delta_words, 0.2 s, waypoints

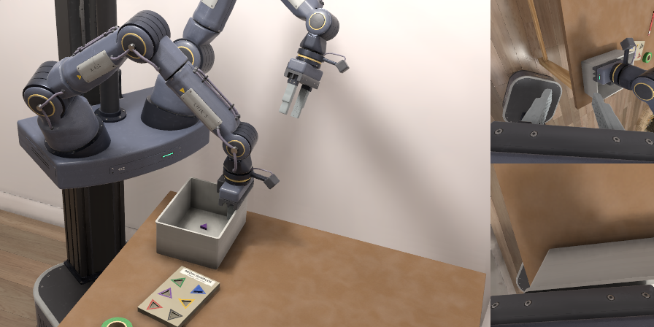R 41 1055 1437, 0 100 0, -36 0 -93, 24. L 165 841 1611, -29 86 -41, -50 -51 -71, 60. Camera 1077, 3 53 85, 100 -6 0

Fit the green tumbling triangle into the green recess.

R right 0 close 24 L near 1
